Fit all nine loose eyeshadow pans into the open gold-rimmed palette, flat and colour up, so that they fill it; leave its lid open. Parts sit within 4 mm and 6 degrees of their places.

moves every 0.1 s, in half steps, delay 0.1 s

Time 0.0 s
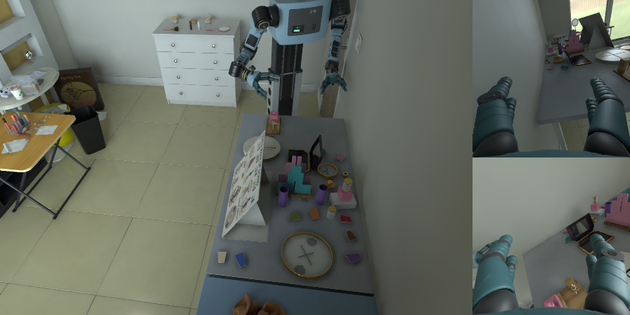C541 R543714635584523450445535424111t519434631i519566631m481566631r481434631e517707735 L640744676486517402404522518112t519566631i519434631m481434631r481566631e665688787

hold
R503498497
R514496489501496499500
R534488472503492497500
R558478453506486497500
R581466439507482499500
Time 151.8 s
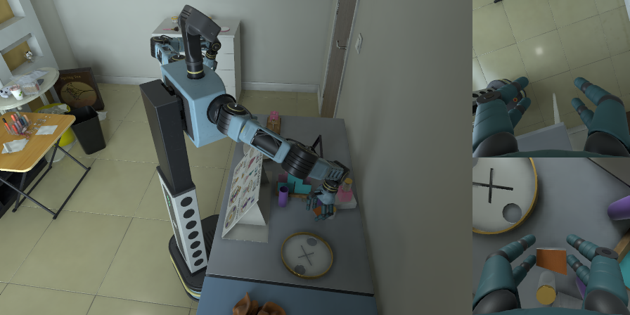C541 R580770463472595486454499589045t519469631i519530631m481532631r481468631e546670438 L452725692471594515547501589068t519542631i519458631m481459631r481542631e403660645

R579510424499468499500m500495499r500504499
R578512442499472499500r500505499
R561518459500480497500
R537524469500488497500
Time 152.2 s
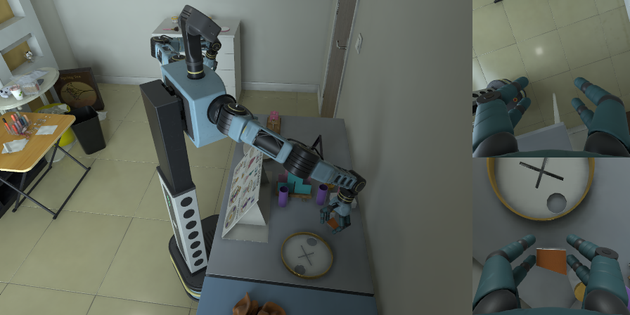C541 R595772449475595481438499578045t519469631i519530631m481532631r481468631e550674444 L452725692471594515547501589068t519542631i519458631m481459631r481542631e403660645

R517518480m500495499
R507508490499496499500
R503502497499498499500r500506499
R500500500
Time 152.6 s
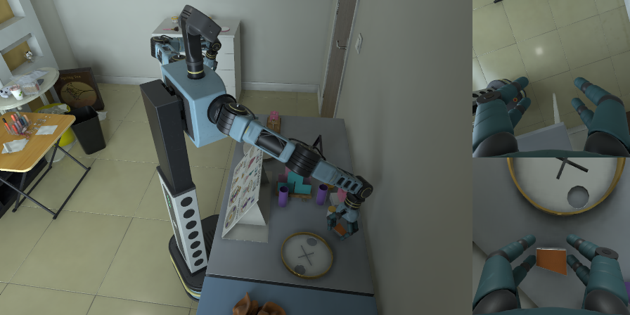C541 R598775447476595480435499576045t519469631i519530631m481532631r481468631e551676446 L452725692471594515547501589068t519542631i519458631m481459631r481542631e403660645

Rm500494499
hold
R497502500r500506499
R497512500
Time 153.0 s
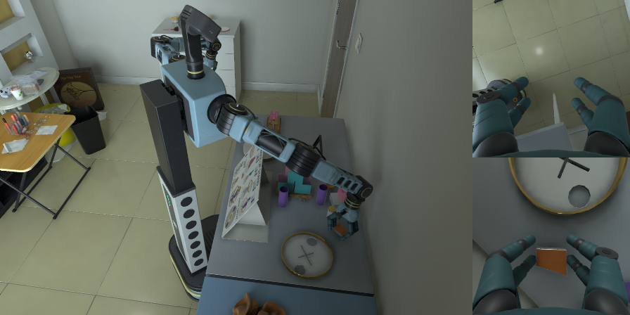C541 R598775447476595480435500576045t519469631i519530631m481532631r481468631e551676446 L452725692471594515547501589068t519542631i519458631m481459631r481542631e403660645

R497520500
R499524499m500493499r500507499
R499522499
R499516499
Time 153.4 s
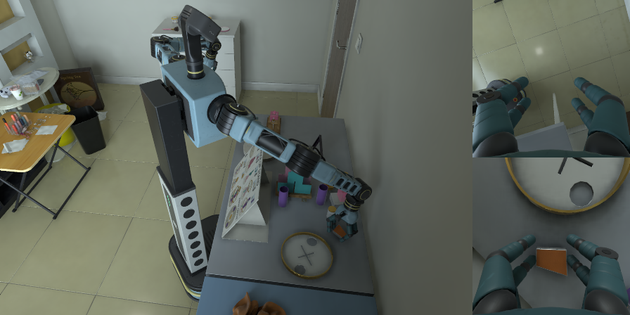C541 R598779447476595480435500576045t519469631i519530631m481532631r481468631e551679449 L452725692471594515547501589068t519542631i519458631m481459631r481542631e403660645

R499510499
hold
Rm500492499
hold
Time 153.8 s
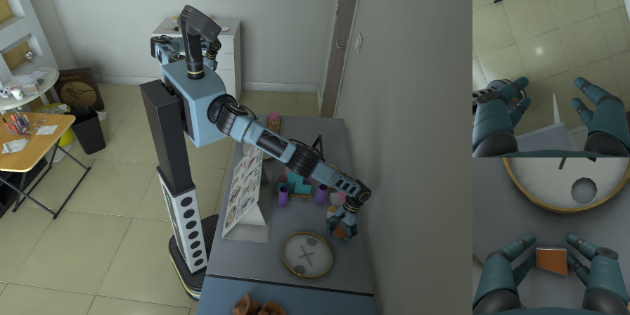C541 R598780447476595480435500576045t519469631i519530631m481532631r481468631e552680450 L452725692471594515547501589068t519542631i519458631m481459631r481542631e403660645

hold
Rt500492500i500509500m500501500r500499500
Rt500491500m500503500r500497500
Rm500504500r500496500
Rm500504500r500495500
Rm500505500r500495500
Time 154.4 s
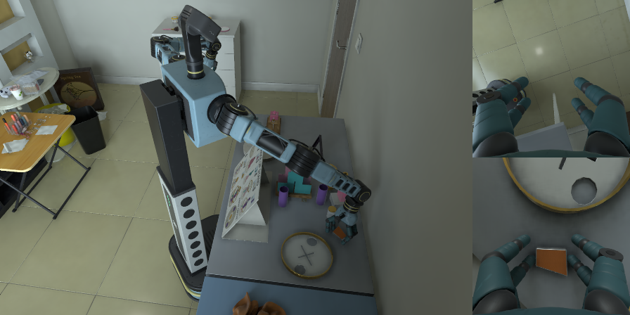C541 R598780447476595480435500576061t519461631i519539631m481535631r481465631e552680450 L452725692471594515547501589068t519542631i519458631m481459631r481542631e403660645

Rr500496500
Rm500503500
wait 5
R499494499
R499478499500498500500
R499464499500494500500
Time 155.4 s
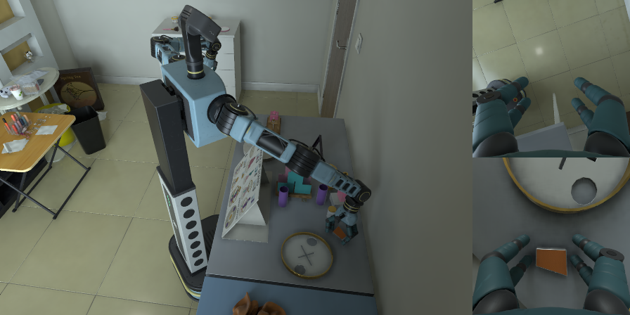C541 R598780447476595480435500576062t519461631i519539631m481539631r481461631e551679449 L452725692471594515547501589068t519542631i519458631m481459631r481542631e403660645

R500462497499484501500
R500466497496472504500
R503470497494464506500e507478499
R504472499493460507500e507482501
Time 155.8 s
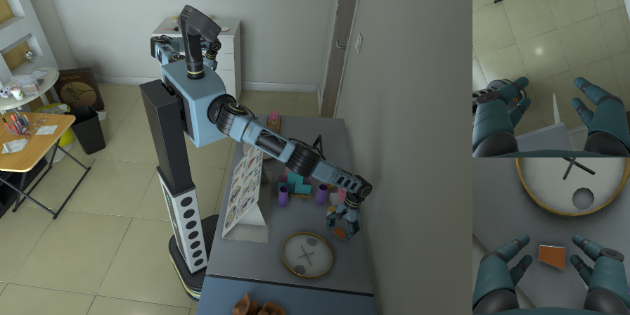C541 R598773446478594476427500568062t519461631i519539631m481539631r481461631e551674446 L452725692471594515546501589068t519542631i519458631m481459631r481542631e403660645

R506472497492458506500
R503474497492458506500
R501474499490456504500
R501476499490456504500
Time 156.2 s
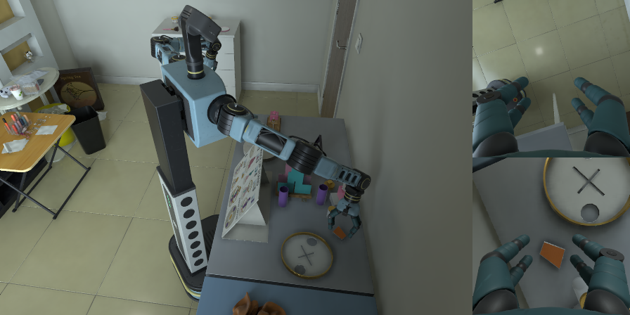C541 R599768446483592464410500543062t519461631i519539631m481539631r481461631e551671444 L452725692471594515547501589068t519542631i519458631m481459631r481542631e403660645

R503476500490456504500
R503478500490458504500
R501486504490458501500
R499496504490458501500
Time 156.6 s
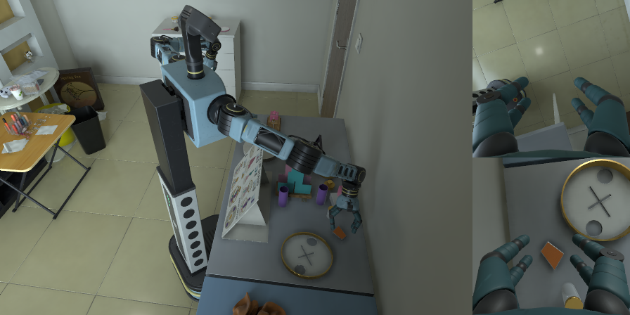C541 R600764446491589456402500520062t519461631i519539631m481539631r481461631e550669442 L452725692471594515547501589068t519542631i519458631m481459631r481542631e403660645

R496502501489456500500
R496508499490456499500
R497514500490456499500
R500520500490458499500
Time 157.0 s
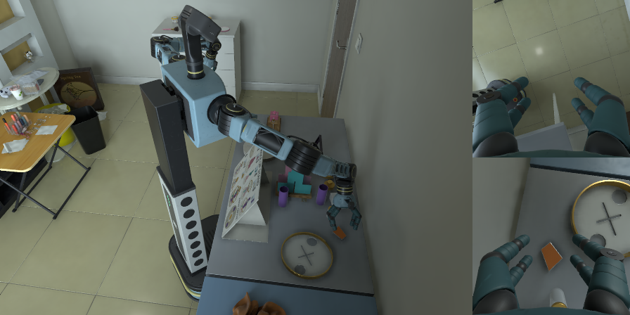C541 R600765446506586449401500489062t519461631i519539631m481539631r481461631e549669441 L452725692471594515547501589068t519542631i519458631m481459631r481542631e403660645

R501522501490458499500
R501522504492460497500
R501522504493462499500
R500522503494466497500
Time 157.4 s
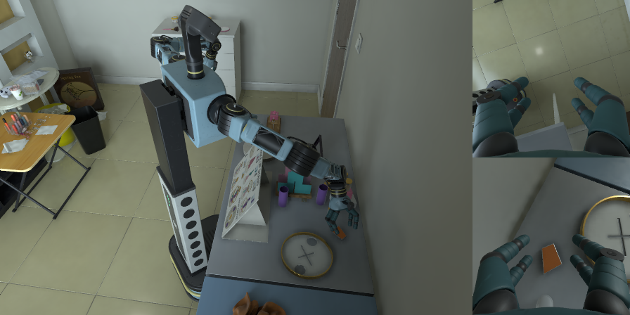C541 R601769447520583447407500464062t519461631i519539631m481539631r481461631e548670441 L452725692471594515547501589068t519542631i519458631m481459631r481542631e403660645

R500520500494474497500e503502506
R499516501497480497500
hold
hold
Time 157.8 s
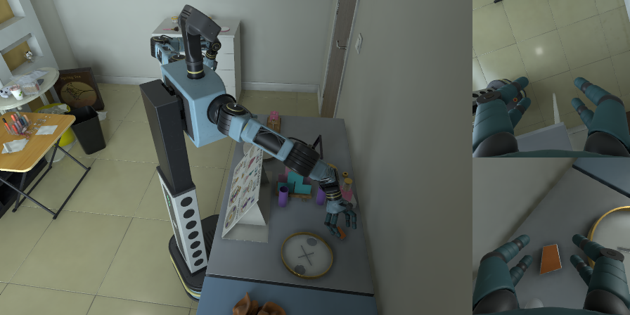C541 R601772447528581449413500452062t519461631i519539631m481539631r481461631e548670441 L452725692471594515546501589068t519542631i519458631m481459631r481542631e403660645

hold
R500518497t500502500i500498500m500498500r500502500
R503536497t500512500i500488500m500488500r500512500
R501540499500498500500
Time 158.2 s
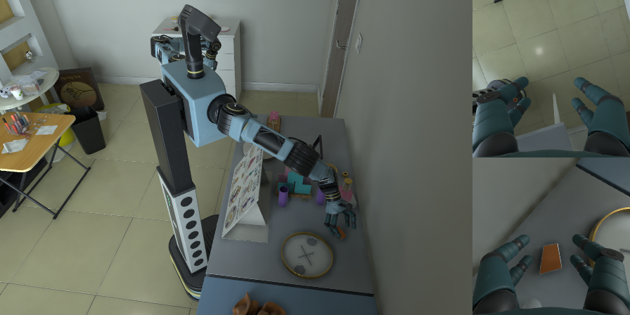C541 R602774447528581449413500451060t519462631i519538631m481538631r481462631e549672443 L452725692471594515547501589068t519542631i519458631m481459631r481542631e403660645

R500530500t500512500i500488500m500488500r500512500
R499516499t500505499i500492499m500492499r500508499
Rt500516495i500476492m500476492r500524492
Rt500506499i500492498m500491498r500509498
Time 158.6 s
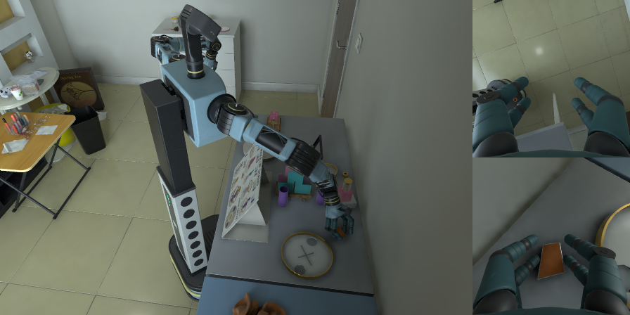C541 R602779447529581449413500451033t519475631i519525631m481526631r481474631e550674445 L452725692471594515547501589068t519542631i519458631m481459631r481542631e403660645

Rt500512496i500483494m500479493r500521493
Rt500493503i500510504m500500501r500500501
hold
hold
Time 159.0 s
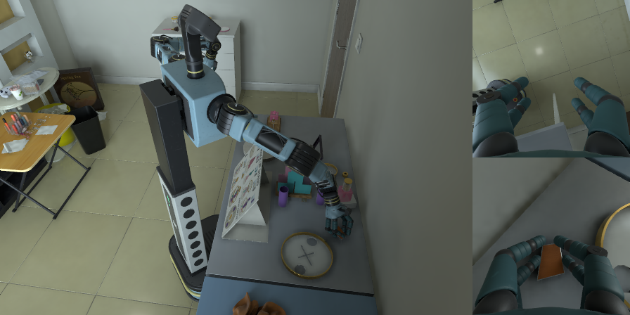C541 R602779447529581449413500451023t519479631i519518630m481525631r481475631e550674445 L452725692471594515546501589068t519542631i519458631m481459631r481542631e403660645

Ri500506501
Rt500499500
R499498499r500502500
R500486500m500498500
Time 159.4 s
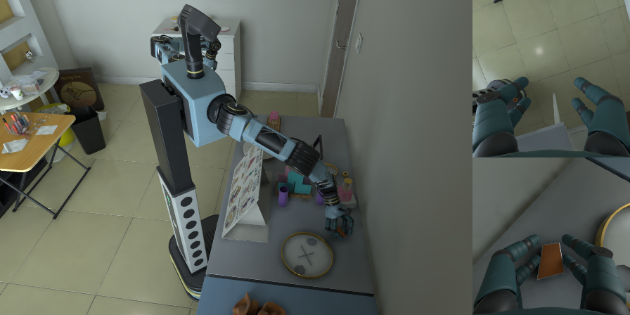C541 R602779447529581449413500451031t519476631i519524631m481525631r481475631e550674445 L452725692471594515546501589068t519542631i519458631m481459631r481542631e403660645

R503470503e490492482
R503448506r500503500
R503430508r500503499
R506412511m500497499
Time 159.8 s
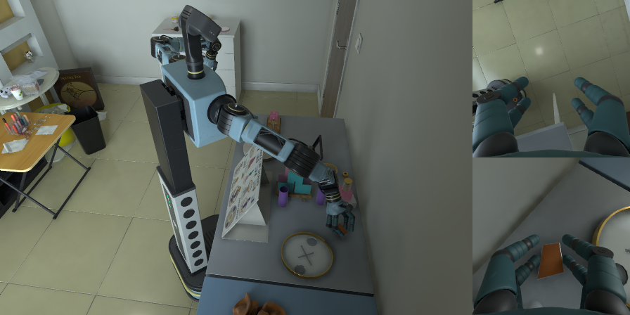C541 R603771448529581449413500450032t519476631i519524631m481525632r481475632e548671440 L452725692471594515547501589068t519542631i519458631m481459631r481542631e403660645

R507398516r500503499
R506390525499498499500m500496499r500503499
R501386538499492499500
R496394558500486500500r500504499
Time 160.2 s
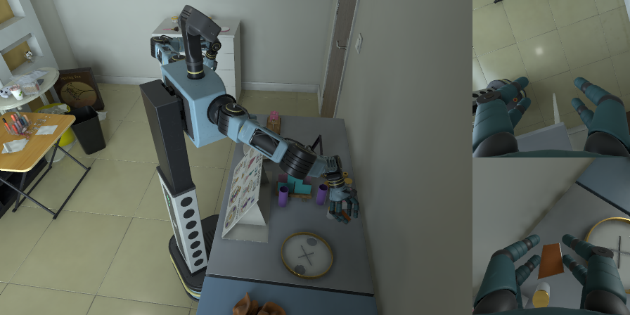C541 R604752453531581450414501449032t519476631i519524631m481525631r481475631e543665434 L452725692471594515546501589068t519542631i519458631m481459631r481542631e403660645

R489406576500482500500m500496499
R483426593499480501500
R477442605499478501500
R473458612499476501500m500495499e537488537
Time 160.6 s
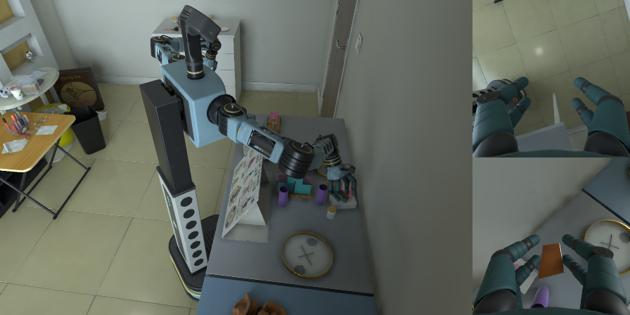C541 R601736471537581454422500437032t519476631i519524631m481525631r481475631e544663434 L452725692471594515547501589068t519542631i519458631m481459631r481542631e403660645

R470468617500474500500r500505499e540490545
R470476617500474500500
R470482617500474500500
R472490619500474500500e547494572
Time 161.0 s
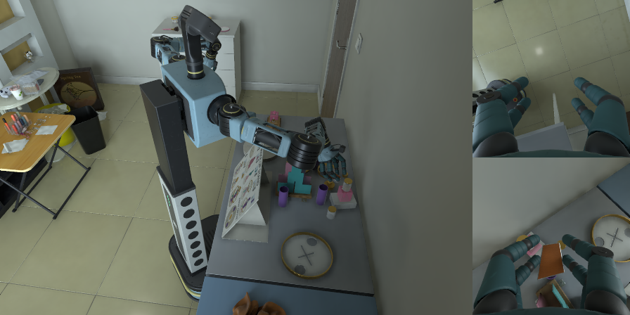C541 R596732493544581461434500425032t519476631i519524631m481525631r481475631e551662444 L452725692471594515547501589068t519542631i519458631m481459631r481542631e403660645

R475494619500472500500e545490579
R476498620501472501500
R479502620501472501500m500494499
R480506622501474501500m500494498r500506499
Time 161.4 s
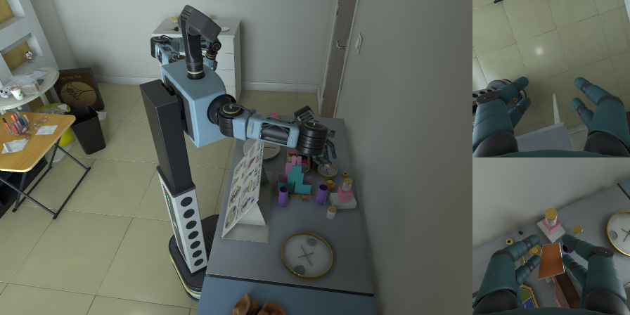C541 R592732513549581468446499416032t519476631i519524631m481525631r481475631e559661459 L452725692471594515547501589068t519542631i519458631m481459631r481542631e403660645

R480512619503474500500
R482518617503474500500
R483528616501476499500
R482540612500478500500
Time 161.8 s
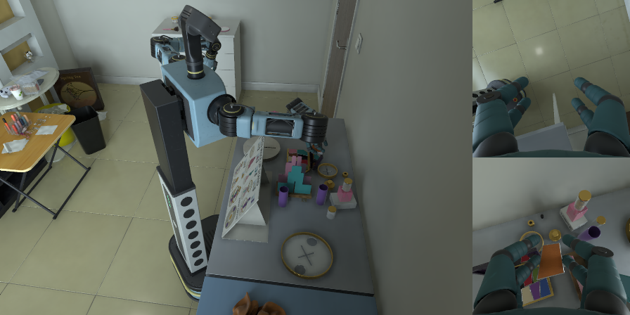C541 R589736538554581476461499408032t519476631i519524631m481524631r481475631e563664477 L452725692471594515547501589068t519542631i519458631m481459631r481542631e403660645

R483554605501480501500
R485570595503482500500m500494499r500507498
R486584582503488500500
R486596568
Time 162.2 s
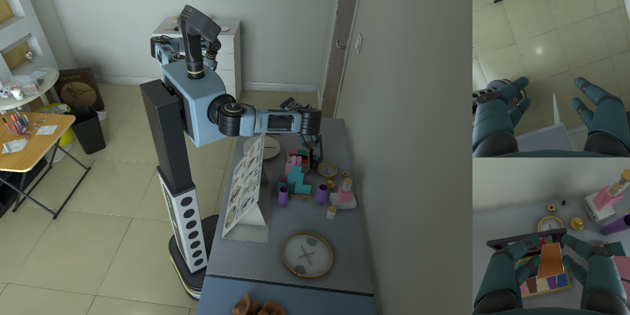C541 R586749556556581481470499405032t519476631i519524631m481525631r481476631e561672494 L452725692471594515547501589068t519542631i519458631m481459631r481542631e403660645

R487602555
R490598544501498499500
R490588535m500493499
R493572527
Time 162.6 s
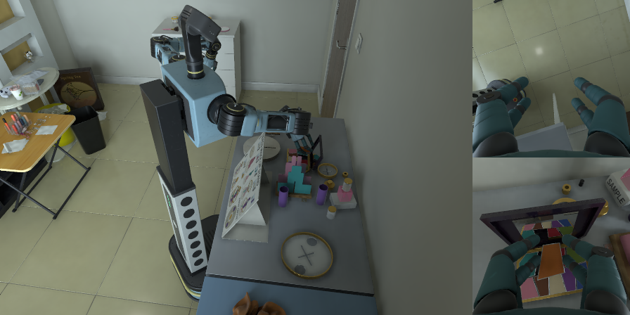C541 R584767564556581482470499405032t519476631i519524631m481525631r481476631e554682507 L452725692471594515547501589068t519542631i519458631m481459631r481542631e403660645

R494556520
R497534508
hold
Rm500492498
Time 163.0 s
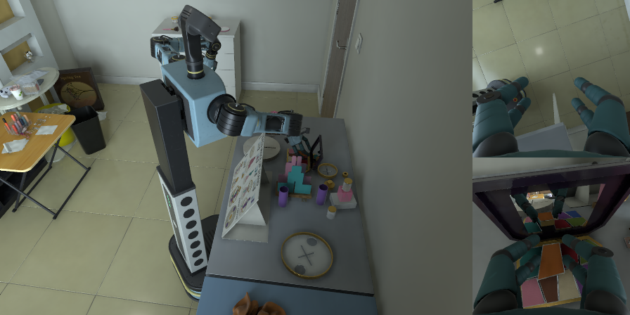C541 R584773567556581482471499404032t519476631i519524631m481525631r481476631e550687511 L452725692471594515547501589068t519542631i519458631m481459631r481542631e403660645

hold
Rr500507499
hold
hold
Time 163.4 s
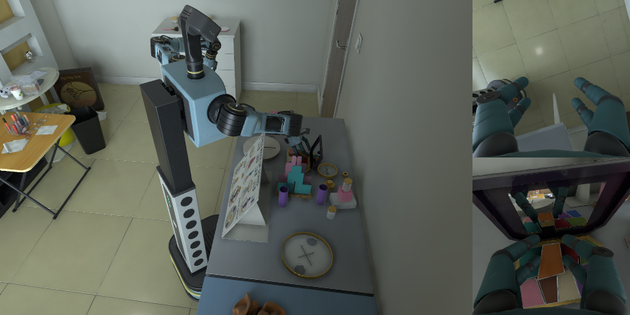C541 R584773566556581482471499404032t519476631i519524631m481525631r481475631e550687511 L452725692471594515547501589068t519542631i519458631m481459631r481542631e403660645

R500498497
R501498496m500492498
hold
Rr500508498
hold
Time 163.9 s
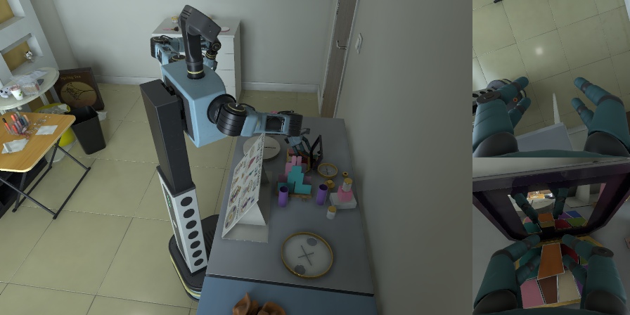C541 R584773566556581482471499404032t519476631i519524631m481524631r481475631e550687511 L452725692471594515547501589068t519542631i519458631m481459631r481542631e403660645

hold
R499504499503496500500
R497510497504494499500
R497512497
R499508496
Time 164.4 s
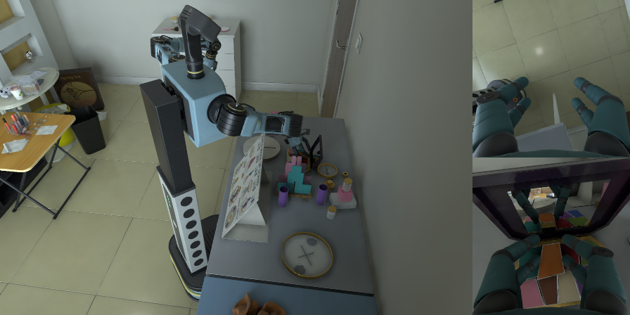C541 R584774566557581485473501404032t519476631i519524631m481524631r481475631e550688510 L452725692471594515547501589068t519542631i519458631m481459631r481542631e403660645

R500504497m500491498r500508497
hold
hold
Rr500508498
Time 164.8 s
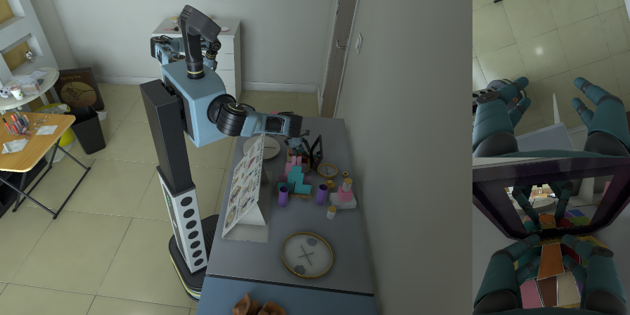C541 R584775566557581485473501404032t519476631i519524631m481524631r481476631e550688510 L452725692471594515547501589068t519542631i519458631m481459631r481542631e403660645

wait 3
R500500500
Rr500509498
hold
hold
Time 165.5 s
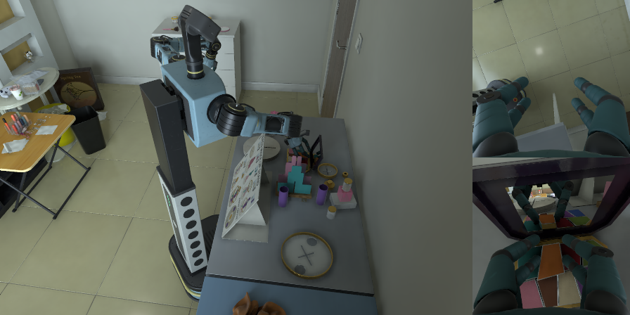C541 R584775567557581485473501404032t519476631i519524631m481524631r481476631e550688511 L452725692471594515547501589068t519542631i519458631m481459631r481542631e403660645

R492496497506502508500r500509499
R484490499510502518500
R480486497514504525500
R479486499514502525500
R484498499511502517500m500490498
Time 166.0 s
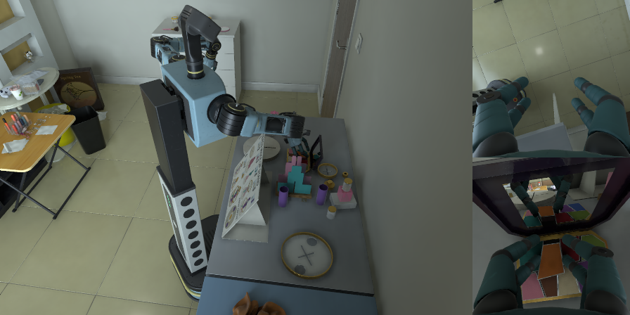C541 R581773567548587489471504404032t519476631i519524631m481524631r481476632e553686506 L452725692471594515547501589068t519542631i519458631m481459631r481542631e403660645

R493510499
R497512492
R497506486501500501500r500509497
R497502486
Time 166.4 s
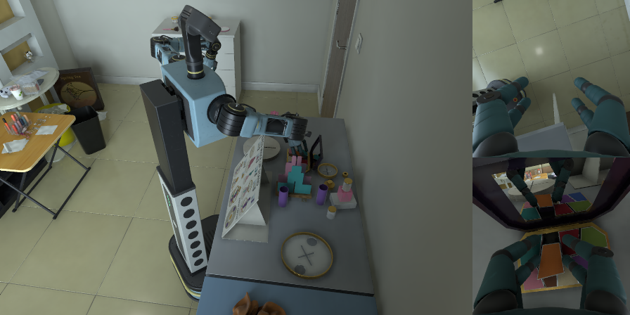C541 R579775566543590492471506405032t519476631i519524631m481524631r481475632e553687504 L452725693471595515546501589068t519542631i519458631m481459631r481542631e403660645

R499500490
Rm500491497
R499496496m500491497r500510497
R499488499
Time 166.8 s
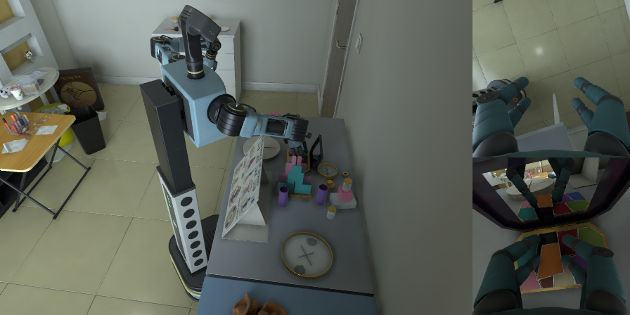C541 R579775565542590493471506405032t519476631i519524631m481523631r481475631e554687503 L452725692471594515546501589068t519542631i519458631m481459631r481542631e403660645

R501482501499500499500r500511497
R507484501494500492500
R513494501489500483500
R517500500486500480500
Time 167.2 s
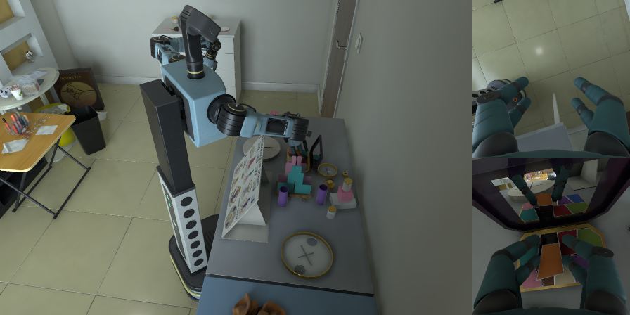C541 R580773566545589491471505404032t519476631i519524631m481524631r481475631e553686505 L452725692471594515547501589068t519542631i519458631m481459631r481542631e403660645

R516502501486500480500
R513502501489500483500
R508500500491500486500m500492498r500511498
hold
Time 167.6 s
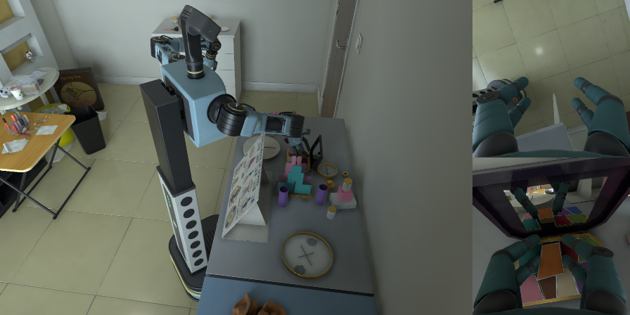C541 R583773566555582484471500404032t519476631i519524631m481524631r481475631e550687510 L452725692471594515547501589068t519542631i519458631m481459631r481542631e403660645

R501498496499500496500
Rr500511497
hold
Rm500491498
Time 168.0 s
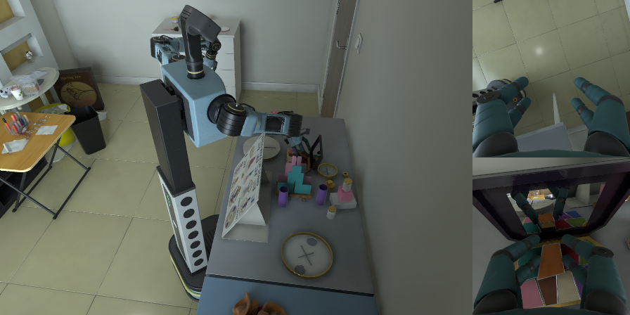C541 R584773566557580482471500404032t519476631i519524631m481525631r481476631e550688511 L452725692471594515547501589068t519542631i519458631m481459631r481542631e403660645

R499500499
R499504499
R499506499503498500500
R499508499503496500500m500490497
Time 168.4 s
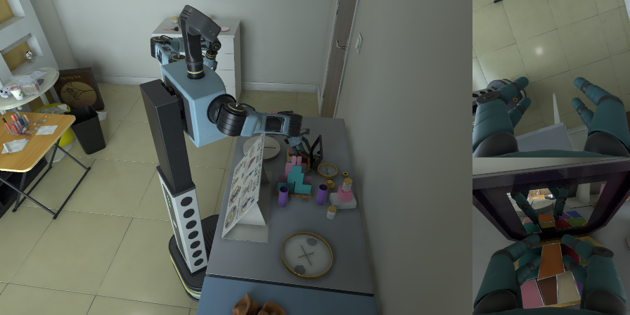C541 R584774566557580482471500404032t519476631i519524631m481525631r481476631e550688511 L452725692471594515547501589068t519542631i519458631m481459631r481542631e403660645

R500508497
hold
hold
hold
